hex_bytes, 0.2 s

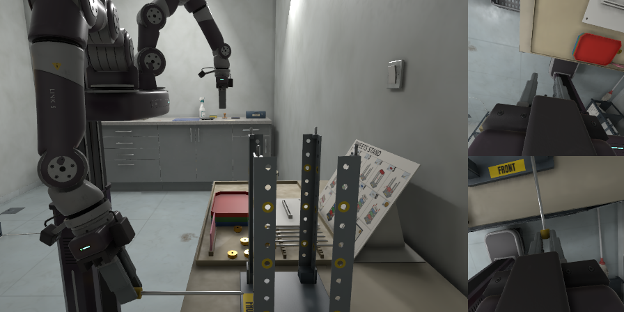R -177 318 461, 37 93 0, 0 0 -100, 16. L -50 56 1372, 0 100 0, 0 0 -100, 34. Base. Camera 444, 0 20 98, 100 1 0

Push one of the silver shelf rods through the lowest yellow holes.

8018558AF800800800FF8800800800800800800A2B800800800
